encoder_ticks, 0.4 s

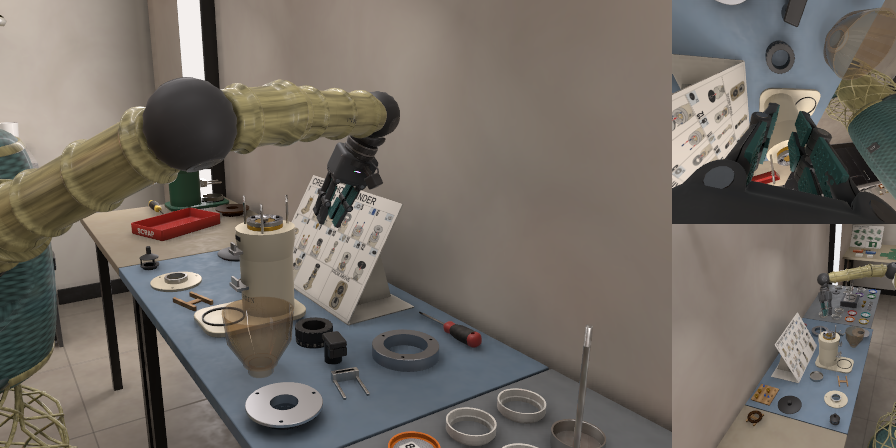R joints 131 50 52 92 -38 -86 -52, 716 -283 280, -26 38 -89, -95 7 31, 25. Torso joints 508. Base. Camera 151 -1365 594, 46 85 -27, 88 -48 -1
3537,2616,2639,3099,1620,1066,1457,25,508,0,0,2048

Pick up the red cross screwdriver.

3528,2600,2553,3031,1675,1138,1759,29,508,0,0,2048
